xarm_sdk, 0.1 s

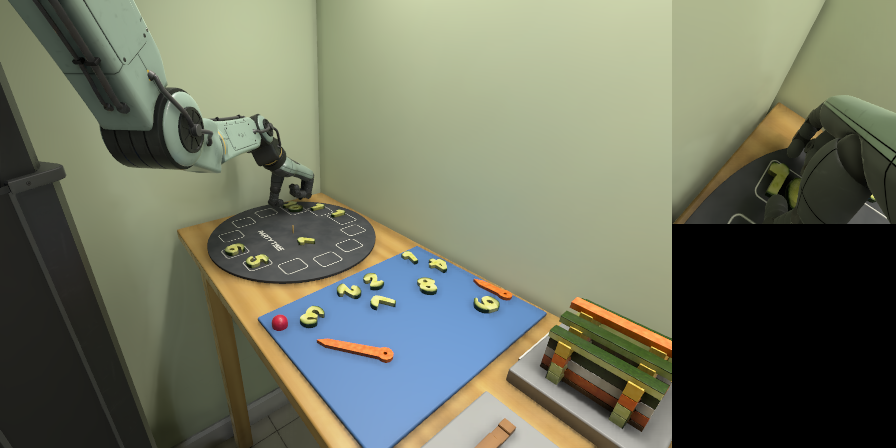R 1 650 882, -14 10 -99, 49 87 2, 31, tips 21 22 131, 22 91 132, 8 52 84, -14 49 75. Base. Camera 415 -185 1270, -28 85 -44, 95 32 0
arm.set_servo_cartesian([1.5, 649.7, 882.0, 178.8, -9.7, 150.8])
arm.set_gripper_position(226)
arm.move_thumb(21.4, 21.7, 130.8)
arm.move_index(21.6, 90.6, 132.2)
arm.move_middle(7.8, 52.4, 83.9)
arm.move_ring(-13.6, 48.7, 74.8)
base.move(0.0, 0.0, 0.0)

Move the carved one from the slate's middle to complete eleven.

arm.set_servo_cartesian([5.3, 643.6, 895.9, 178.8, -9.7, 155.3])
arm.set_gripper_position(233)
arm.move_thumb(21.0, 21.2, 131.5)
arm.move_index(21.3, 91.2, 132.5)
arm.move_middle(7.8, 52.5, 88.1)
arm.move_ring(-13.6, 48.3, 78.2)
